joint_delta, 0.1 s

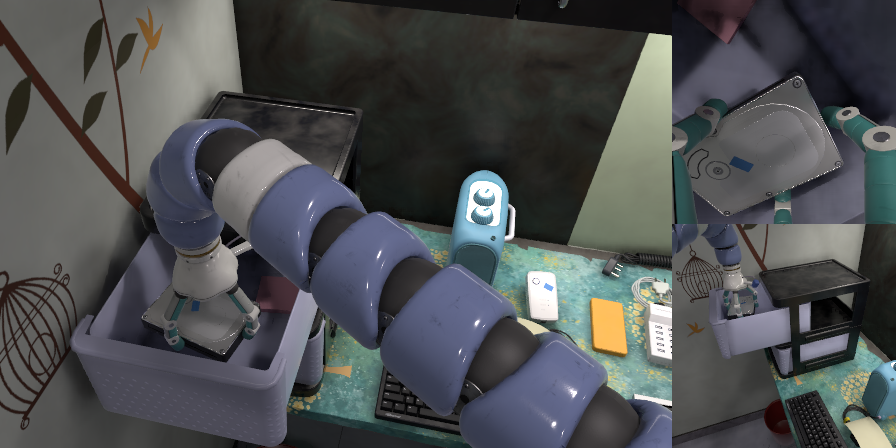R joints -68 34 26 0 -11 -33 -138, 792 178 343, -4 -3 -100, -89 46 2, 103, tips 0 -67 147, 42 23 149, -56 31 147. Torso joints 659. Camera 239 332 1060, 61 -39 -69, -54 -84 1

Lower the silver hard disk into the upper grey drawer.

R520494494480524528505485t500516501i496497499m517480499
